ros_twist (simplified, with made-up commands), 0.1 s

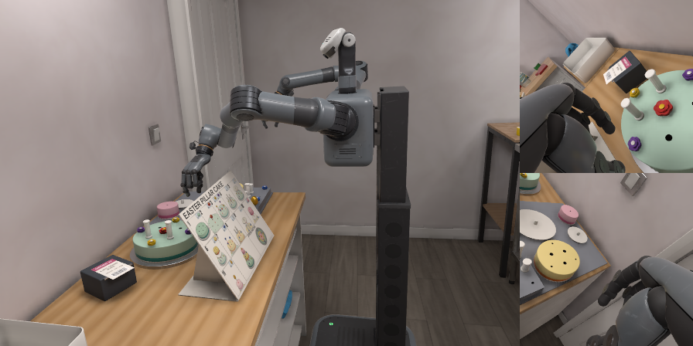R 458 -458 322, -1 0 -100, 90 43 -1, 22, tips 17 20 124, 26 73 125, 6 43 75, -13 40 67. L 590 244 212, -2 10 -99, -26 -96 -9, 19, tips 17 -22 124, 26 -71 125, 6 -44 75, -13 -40 67. Base. Camera -22 1496 671, 26 -92 -29, -96 -25 -8

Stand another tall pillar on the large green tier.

right_twist: {linear: {x: 0.000, y: 0.000, z: 0.000}, angular: {x: 0.00, y: 0.00, z: 0.00}}
right_gripper: {position: 0.023}
right_thumb: {thumb_x: 0.000, thumb_y: 0.000, thumb_z: 0.000}
right_index: {index_x: 0.000, index_y: 0.000, index_z: 0.000}
right_middle: {middle_x: 0.000, middle_y: 0.000, middle_z: 0.000}
right_ring: {ring_x: 0.000, ring_y: 0.000, ring_z: 0.000}
left_twist: {linear: {x: -0.119, y: -0.229, z: 0.035}, angular: {x: -0.01, y: 0.08, z: -0.23}}
left_gripper: {position: 0.019}
left_thumb: {thumb_x: 0.000, thumb_y: 0.000, thumb_z: 0.000}
left_index: {index_x: 0.000, index_y: 0.000, index_z: 0.000}
left_middle: {middle_x: 0.000, middle_y: 0.000, middle_z: 0.000}
left_ring: {ring_x: 0.000, ring_y: 0.000, ring_z: 0.000}
cmd_vel: {linear: {x: 0.000, y: 0.000}, angular: {z: 0.00}}
